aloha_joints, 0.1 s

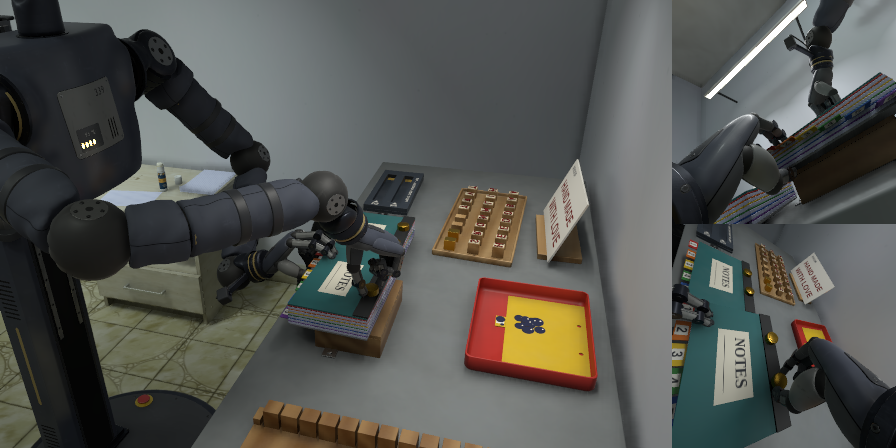R joints 75 21 -84 75 77 -50 -1, 619 10 890, 0 -1 -100, 57 82 -1, 9, tips 14 29 124, 15 64 125, 7 43 69, -10 40 62, -21 39 56. L joints 29 33 -90 93 -87 -90 119, 501 117 848, 98 3 -19, -19 -1 -98, 34, tips 14 -23 124, 22 -73 125, 5 -72 124, -11 -43 56, -22 -42 51. Torso joints 685. Base. Camera 854 -807 1433, -30 84 -45, 94 33 -2
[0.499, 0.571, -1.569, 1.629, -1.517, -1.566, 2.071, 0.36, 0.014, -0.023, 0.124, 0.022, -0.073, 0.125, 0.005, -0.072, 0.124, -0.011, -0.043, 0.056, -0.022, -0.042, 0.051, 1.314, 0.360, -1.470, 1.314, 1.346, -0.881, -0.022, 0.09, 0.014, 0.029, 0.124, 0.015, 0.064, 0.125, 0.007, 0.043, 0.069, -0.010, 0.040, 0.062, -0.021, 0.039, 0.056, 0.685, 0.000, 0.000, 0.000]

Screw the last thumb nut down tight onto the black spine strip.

[0.500, 0.573, -1.566, 1.635, -1.509, -1.561, 2.069, 0.20, 0.021, -0.073, 0.097, 0.021, -0.049, 0.118, 0.005, -0.049, 0.114, -0.011, -0.043, 0.056, -0.021, -0.041, 0.051, 1.309, 0.356, -1.489, 1.425, 1.002, -0.965, 0.566, 0.00, 0.017, 0.046, 0.119, 0.017, 0.047, 0.120, 0.007, 0.043, 0.066, -0.010, 0.040, 0.059, -0.021, 0.039, 0.054, 0.685, 0.000, 0.000, 0.000]
